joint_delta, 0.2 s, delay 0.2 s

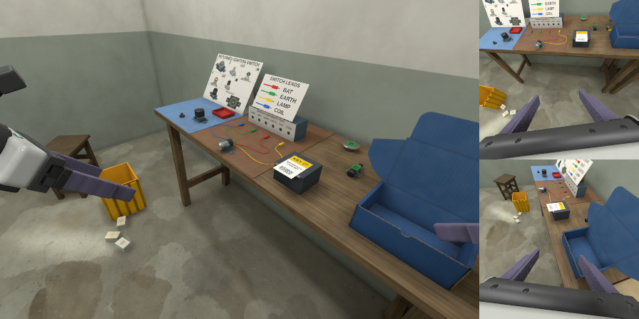R joints 26 112 -17 132 -73 44 10, 432 -304 1054, 59 31 -75, 43 -90 -4, 100. L joints 49 91 -28 131 -87 68 17, 440 303 1056, 58 -27 -77, -43 -90 0, 100. Torso joints 335. Base. Camera 158 14 1323, 82 12 -56, 15 -99 0

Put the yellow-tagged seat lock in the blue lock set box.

R502501498500501501499500 L500502500502500498501500 B610486355
